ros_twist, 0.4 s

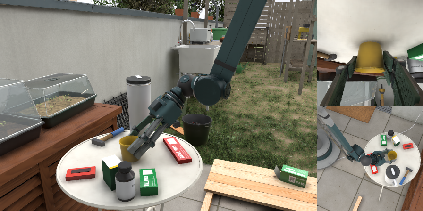R 10 -931 713, 58 -50 -64, 66 75 0, 74. Camera 711 -543 1118, -88 -36 -31, -38 93 0

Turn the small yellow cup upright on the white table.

twist: {linear: {x: 0.001, y: -0.001, z: -0.009}, angular: {x: 0.02, y: 0.01, z: 0.00}}
gripper: {position: 0.104}
